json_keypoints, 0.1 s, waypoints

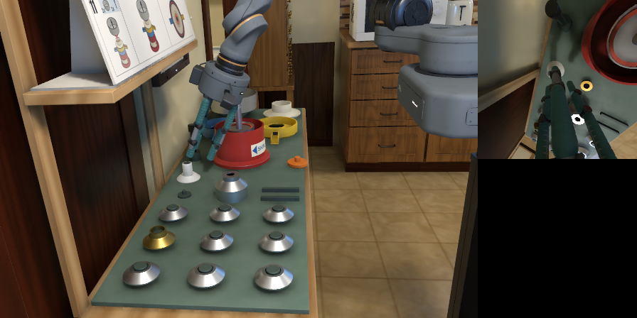R 601 15 81, 41 0 -91, -46 -87 -20, 44. Camera 374 932 434, 14 -92 -38, -99 -12 -6
{"arm": {"points": [552.2, 15.3, 190.7, 615.5, 42.7, 87.4, 586.5, -12.4, 74.6]}}

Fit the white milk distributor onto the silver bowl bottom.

{"arm": {"points": [554.3, 15.1, 188.3, 618.0, 42.5, 85.4, 589.2, -12.6, 72.5]}}
